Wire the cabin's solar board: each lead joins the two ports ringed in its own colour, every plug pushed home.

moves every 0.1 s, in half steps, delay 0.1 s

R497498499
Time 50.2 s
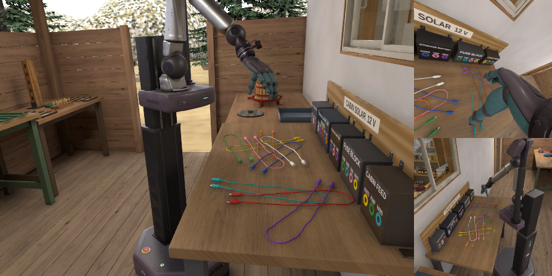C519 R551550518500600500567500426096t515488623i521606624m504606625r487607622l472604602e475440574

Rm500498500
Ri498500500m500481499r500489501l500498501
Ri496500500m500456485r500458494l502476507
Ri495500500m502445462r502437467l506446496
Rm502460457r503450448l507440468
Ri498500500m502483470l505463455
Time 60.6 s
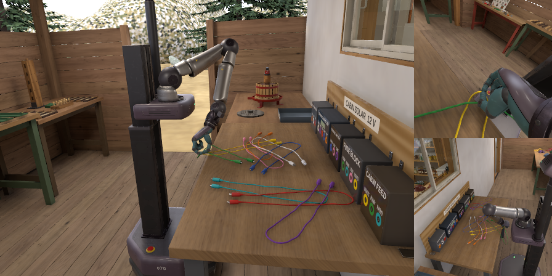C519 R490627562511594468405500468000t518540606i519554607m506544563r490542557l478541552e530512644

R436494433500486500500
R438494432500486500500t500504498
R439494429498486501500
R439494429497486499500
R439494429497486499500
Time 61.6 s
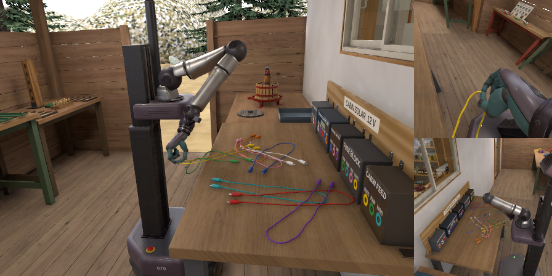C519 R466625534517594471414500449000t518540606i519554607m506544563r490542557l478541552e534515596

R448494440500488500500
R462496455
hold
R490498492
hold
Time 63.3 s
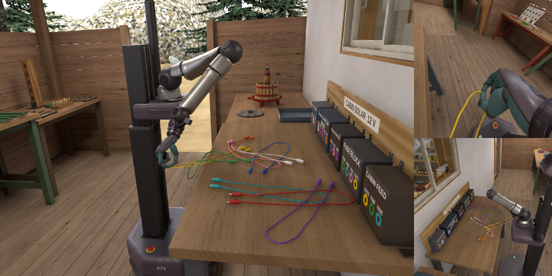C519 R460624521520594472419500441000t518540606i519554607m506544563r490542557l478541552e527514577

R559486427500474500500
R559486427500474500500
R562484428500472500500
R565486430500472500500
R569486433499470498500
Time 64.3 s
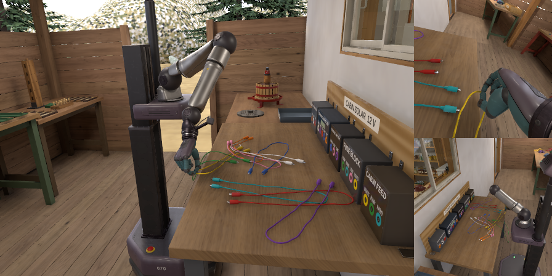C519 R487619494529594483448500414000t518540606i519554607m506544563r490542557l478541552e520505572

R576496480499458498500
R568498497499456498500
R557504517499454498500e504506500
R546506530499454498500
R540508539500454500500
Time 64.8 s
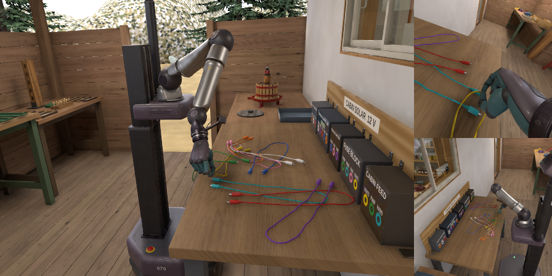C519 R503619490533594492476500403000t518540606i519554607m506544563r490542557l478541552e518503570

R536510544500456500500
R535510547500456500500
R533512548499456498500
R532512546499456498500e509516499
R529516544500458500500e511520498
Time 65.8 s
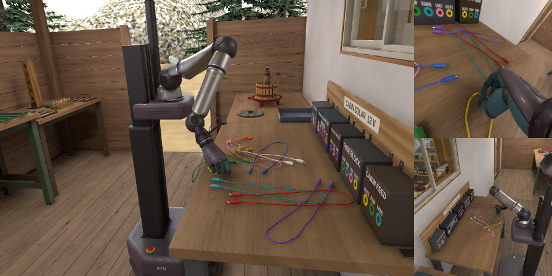C519 R516626508532594512534500406000t518540606i519554607m506544563r490542557l478541552e521510569

R500514512
hold
hold
hold
hold
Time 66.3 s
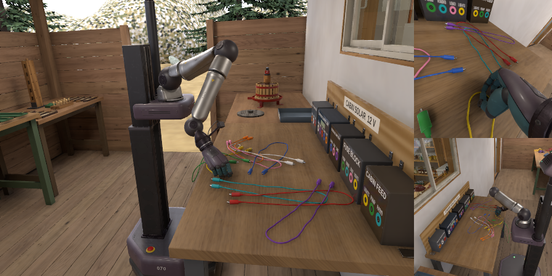C519 R516630511531594515543500410000t518540606i519554607m506544563r490542557l478541552e522514567

hold
R497498502
hold
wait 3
R497498499t500503499i500498499m500500501r500500501
Rt500498500i500502500m500500505r500499502l500500501
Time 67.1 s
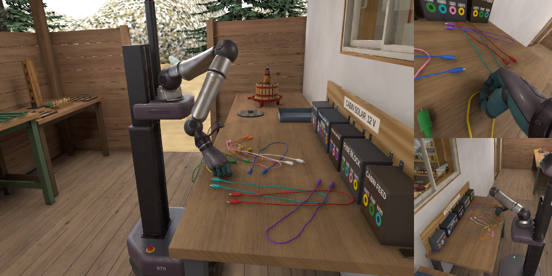C519 R516630511531594515543500409000t518540606i519554607m506544563r490542557l478541552e521514567

Rt500492501i499507500m500498506r500498506l501498505
Rt500490502i499509501m500499505r500499505l500499504
Rt500493501
R497496502t500497500i500503500m500500502r500500502l500500502
R486480504t500499499m500501505r500500502
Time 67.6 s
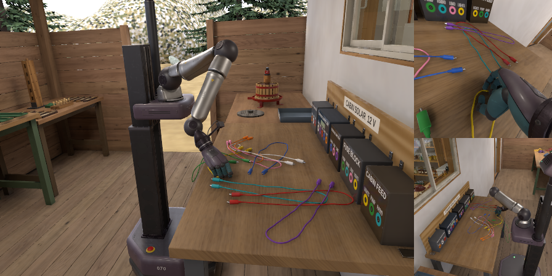C519 R515630511531594515543500409006t518531607i518563608m506543570r490541562l478540556e521514567

R475462513r500500502l500500502
R482450544500498500500r500500502l500500502e498458532
R497452581500496500500e508450556
R522464618500494500500r500499501e521452581
R538476641500492500500l501499501e525458597
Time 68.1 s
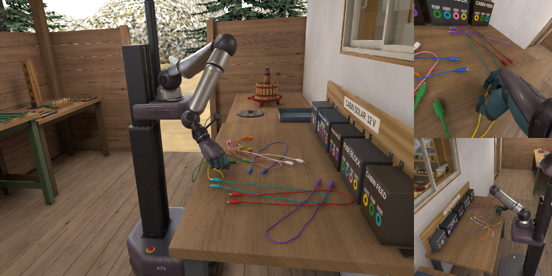C519 R514622519530594515544500410008t518531606i518563608m506544574r490541565l478540559e521508571

R549486651500492500500r500500501e528462609
R552488656500492500500e523466619
R553490655502492499500e520468626
R552490656502492499500e510468634
R552490653500492500500e500468640
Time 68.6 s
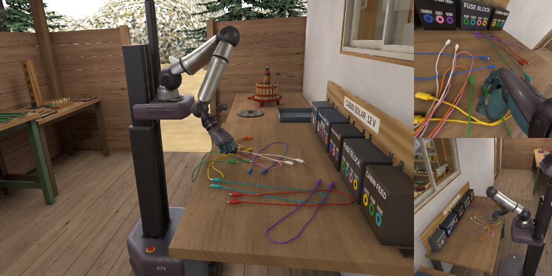C519 R524619549530594516548500412008t518531606i518563608m506544574r490540566l479539560e526499594

R553490655500492500500e487466645
R552488653500490500500e475466648
R551490654e460466650
R551490654502492499500e445466650
R552492653502492499500e433470645
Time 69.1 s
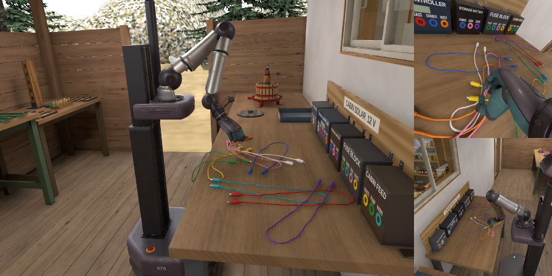C519 R536617581529594518553500415008t518531606i518563608m506544574r490540566l479539560e524492624

R550498649502492499500e431482637
R548510639500492500500e439500623
R534530608e467526597
R522544568500496500500e496544568
R511538533e511542538
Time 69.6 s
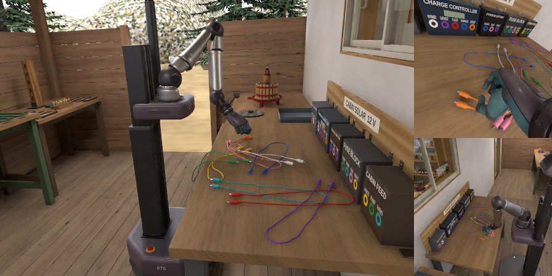C519 R546619609528594519557500418008t518531606i518563608m506544574r490540566l479539560e512490652

R503522512e510524517
R499508503e505510504
Re500502500
hold
hold
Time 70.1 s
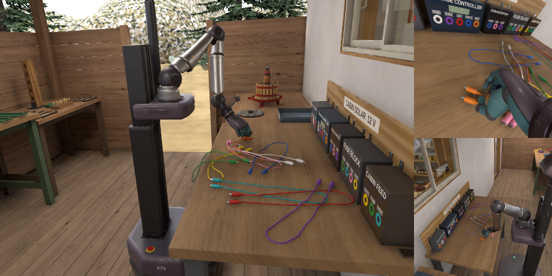C519 R547623612528594520558500418008t518531606i518563608m506544574r490540566l479539560e514495656

R515502510t500497500i499502500
R534508522
R553514534
R559518537i500501500
R553524534
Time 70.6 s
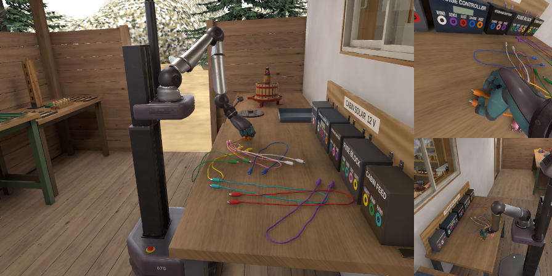C519 R553625615528594520558500418011t518528606i517565608m506544575r490540566l479539560e513496658

R538528524
R515524510
R495518496e512520504
R479510485e513510494
R472504480e513506490
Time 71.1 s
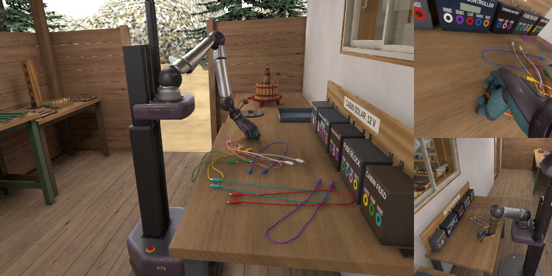C519 R558630619528594519558500418012t518528606i518566608m506544574r490540566l479539560e514502662

R469504479e513504487
R470506481m500499501e514506489
R477506486t499500500e511508491
Re507506496
hold
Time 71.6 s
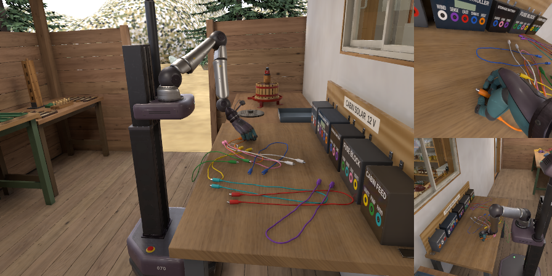C519 R554630615528594519558500418011t518528606i518565608m506543574r490540566l479539560e516502660

R493504497m499500501
Rt498500501
Rm500501500
hold
Rt498501501i500499501
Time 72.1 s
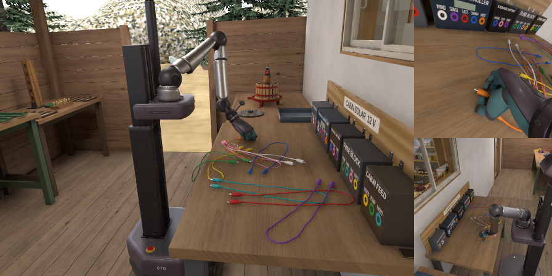C519 R554630615528594520558500418011t519529606i518565607m506543574r490540566l479539560e516502659

Rt498505501i500495501
Rt499505500i500495500
Ri500495500
Ri500495500
hold
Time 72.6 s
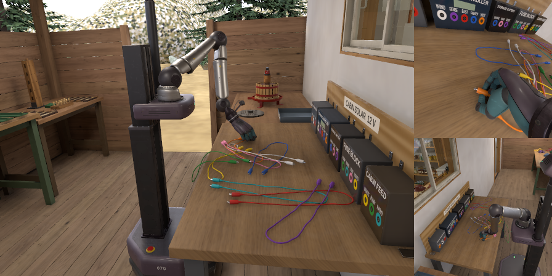C519 R553630615528594520558500418004t518533606i518561608m506544574r490540566l479539560e516502659

Rt499497500i500500501
Rt500504498i501495498m500500498r500500498l500500498
Rt500510495i502490494m500500497r500500497l500500497
Rt501514493i502487492m500500497r500500497l501500497
Rt501512494i502488493m500500497r500500497l501501497
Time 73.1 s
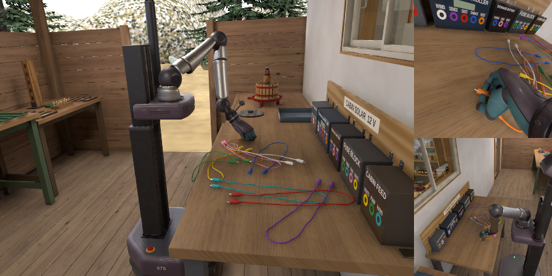C519 R553630615528594519558500418001t518534605i519558606m506544572r490540564l479539558e517502659

R497488499t501513494i501487493m500500497r500500497
R500468500m500500497r500500497l500500498
R526448505500508500500i496488494m500500497r500500497l500500498e456454512
R564438513500520500500t503509495i498491496m500500497l500500498e435462544
R605436519500534500500t503505497i500495498m500500497r500501497l500501498
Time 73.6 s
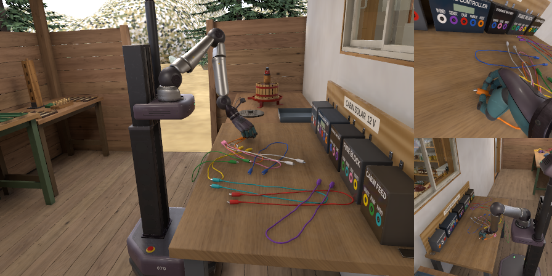C519 R555625615528594519556500417001t517535606i518557607m506544567r490540560l479540554e514498659

R632440521500546500500m500500497l500501498
R650448513502554499500t501507496i501493496
R659454500502558499500t500509496i501491495m500501498r499501499l500501499e473668614
R659460481502560499500t501510495i502490494e518678564
R654468461500562500500t501511494i502489493l500501499e561662508
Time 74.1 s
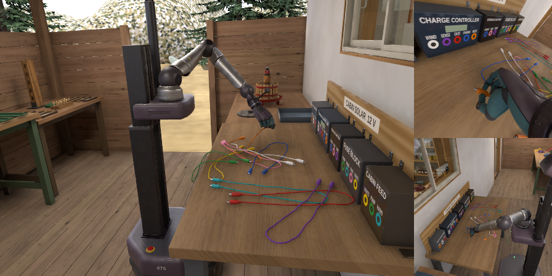C519 R584615616533594509524501403001t519535605i518558608m506545563r490541557l478541552e501512681

R624476428499558498500t502513494i503487493r500501499e587618462
R585484393499546498500t502513493i503487492e594570434
R541488359500532500500t502515493i503486492r500501499e586528422
R509492340500520500500
R494496335500514500500t501510496i502490495
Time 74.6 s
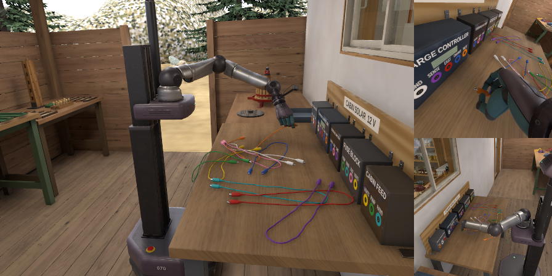C519 R605611597534594497490500400001t519535605i518557607m506545563r490543556l478542551e516534675

R493502341499510498500t500506498i501493497
R505508364499508498500
R524516399
R528516439
R521510469
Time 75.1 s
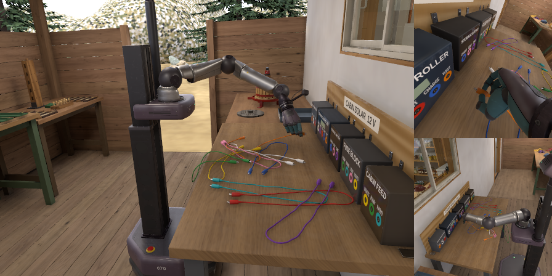C519 R607612569534594494484500401002t519534606i518558608m506545563r490543556l478542551e529534658

R509504488
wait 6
R496498498
hold
hold
R501500497501500502500
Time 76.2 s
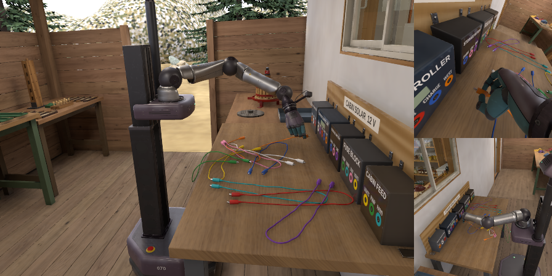C519 R609613566534594494484500401002t519534606i518558608m506545563r490543556l478542551e532536654

R519500493502500503500
R542500489501500506500
R565500484502500508500
R574506483501500509500
R565518484502500508500t501508496
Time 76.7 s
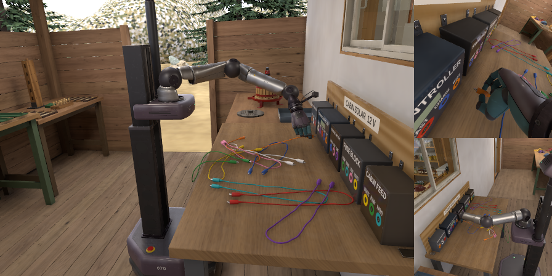C519 R616614565530595495484500401002t519534606i518558608m506545563r490543556l478542551e534538649

R549526489t501509495i502491495
R531522493t501511494i502489494
R519512496t501509495i502490494
R517502497t501506497i501493496
R514500496
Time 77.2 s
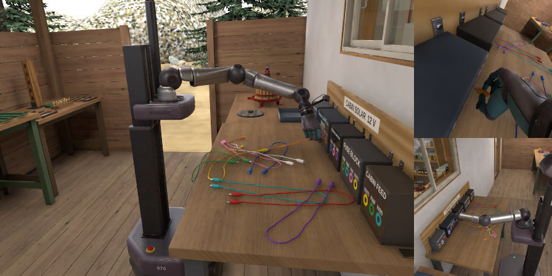C519 R625618563528596496484500401002t519535606i518557608m506545563r490543556l478542551e539545637

R510500497
hold
Rt501509496i501492495
R502498499t502510496i502490495
Rt502512495i502489494
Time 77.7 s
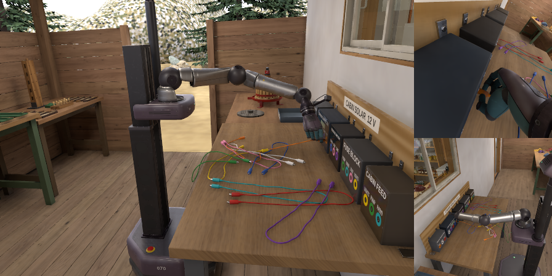C519 R626618563528596496484500401002t518534606i518557608m506545563r490543556l478542551e539546635

Rt502513494i502488493
R504498500t503520488i504481487l500500501
R509498499t504525483i506477482
R514496501t504525483i506476482
R520496502t505526483
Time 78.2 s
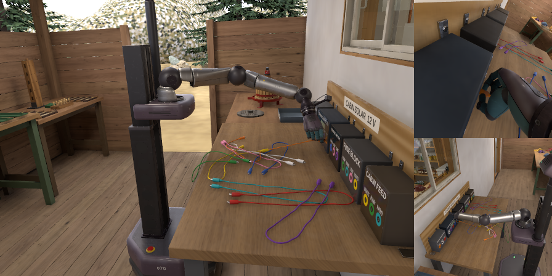C519 R627618563528596496483500401001t518535605i518557607m506545563r490543556l478542551e539546634

R522494505l501500500
R523494507i506476481
R519496508
Rt504525482i506475481
hold
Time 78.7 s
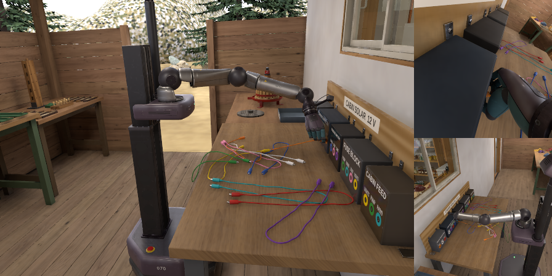C519 R629618563527596495482500402000t517536606i518558608m506545563r490543556l478542551e540548631

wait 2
R505496501t504519488i505480487
R498498497t501507496i501492496
R496500498t500499500i500501500
Rt500497501i500503500
Rt500496501i499503500
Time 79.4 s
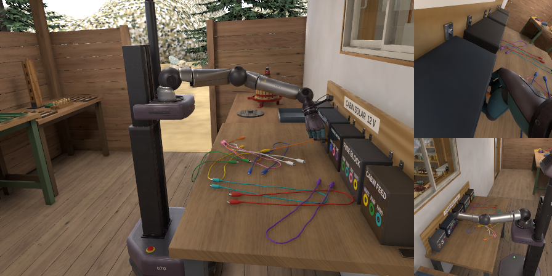C519 R629618563528596496483500401002t516535606i518559608m506545563r490543556l478542551e540547632

R495496499i500502500
R482478501t500498499e496490521
R463458501500502500500i500502499m500499503r500499502l500499501
R429452491499508498500t501500500i500501500m500499507r500497503l500500503
R393462478499518498500t501500501m500498507r500498506l500499504
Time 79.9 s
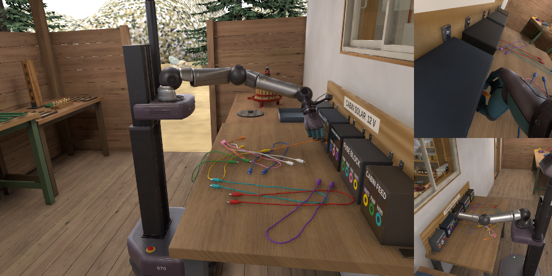C519 R627615563528596496484500401007t516531605i518563608m506545563r490542556l478542551e539545636

R363480463499526498500m500500506r500499504
R347496455499532498500m500500505r500500503l501497504
R341506449499536498500r500500502l501498503e478480548
R337510446499538498500r500500502l501499503e480486540
R336510445499538498500r500500502e485494530
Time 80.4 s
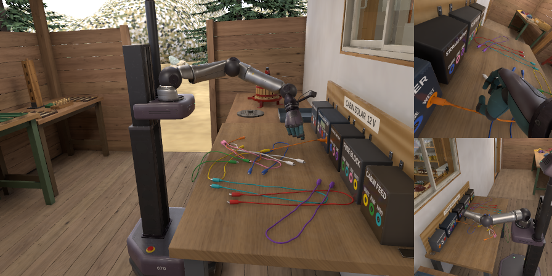C519 R601611556529595490467500406007t517531606i518563608m506543573r490540562l479539557e534536649

R336508445498538497500r500500502e489492521
R337508446498538497500r500500502l500500501
R335510447499538498500
R338510448497538499500
R345510448497536499500
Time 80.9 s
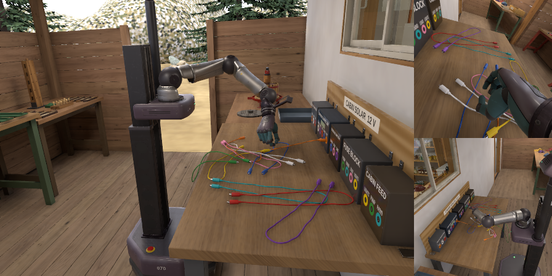C519 R567614545527595482443501418007t517531606i518563608m506543574r490540566l479539559e532533653

R366508455497532499500
R394506463499524498500
R434504476500516500500
R467500487500508500500
R488500496
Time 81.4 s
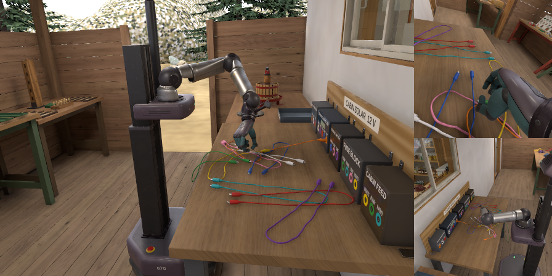C519 R542615536524594476427500431007t517531606i518563608m506543574r490540566l479539560e533531649

hold
hold
hold
B504500500
B514501500
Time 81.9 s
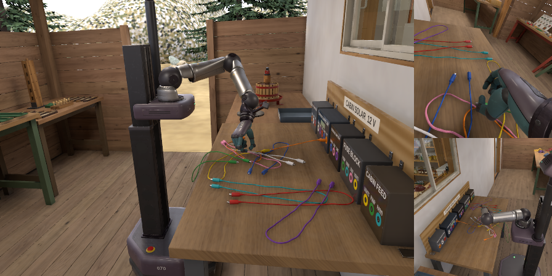C519 R541615536523594475426500432007t517531606i518563608m506543574r490540566l479539560e533531649

B529503500
B543504500
B553505500
B556505500
B553504500
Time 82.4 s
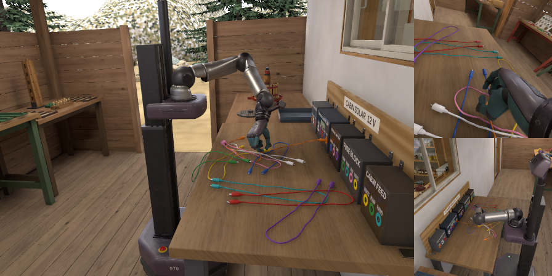C519 R561615535523594475426500432007t517531606i518563608m506543574r490540566l479539560e550531648

B546504500
B534503500
B519502500
hold
hold
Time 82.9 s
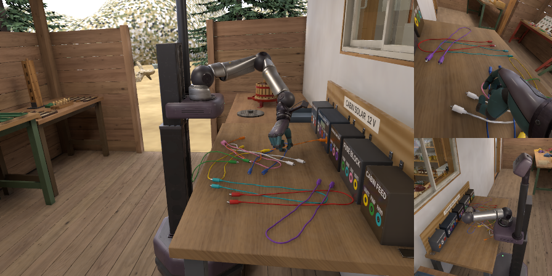C519 R580615533523594475426500432007t517531606i518563608m506543574r490540566l479539560e572531646

hold
hold
hold
hold
hold
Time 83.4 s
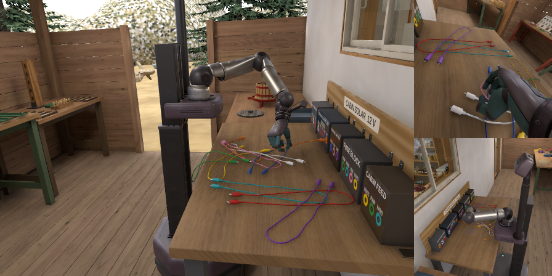C519 R579615533523594475426500432007t517531606i518563608m506543574r490540566l479539560e572531646

hold
R505520492t500497500i499502500
R513542483
R519562477i500502499
R521568476
R515564482
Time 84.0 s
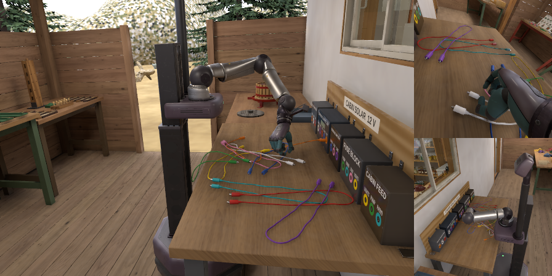C519 R581621532523594475426500432010t517529606i517565608m506543574r490540566l479539560e574535644

R507554489
R502534496
R499516498499502498500
hold
hold
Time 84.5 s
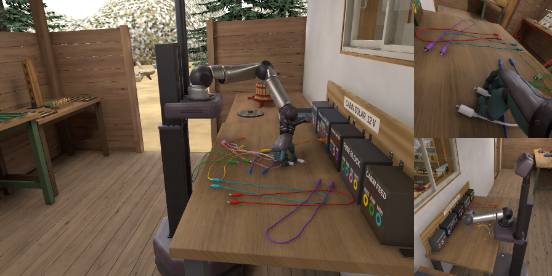C519 R583630529523594475426500433011t517529606i518566607m506543574r490540566l479539560e575542640

R499504498
Rt500499501
Ri499500501
hold
hold
